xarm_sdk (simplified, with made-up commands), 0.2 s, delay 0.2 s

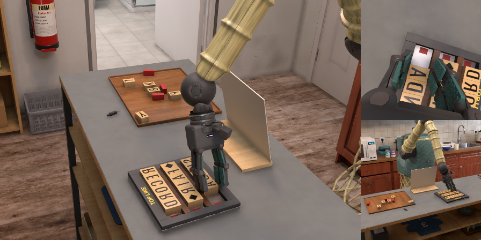R 737 -118 53, 5 42 -91, 99 -10 1, 45. Base. Camera 1303 589 752, -47 -72 -51, -85 53 4
arm.set_servo_cartesian([736.9, -117.8, 53.1, 179.7, -25.0, 84.2])
arm.set_gripper_position(340)
base.move(0.0, 0.0, 0.0)

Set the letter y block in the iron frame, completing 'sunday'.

arm.set_servo_cartesian([735.6, -129.3, 79.3, 179.7, -25.1, 87.0])
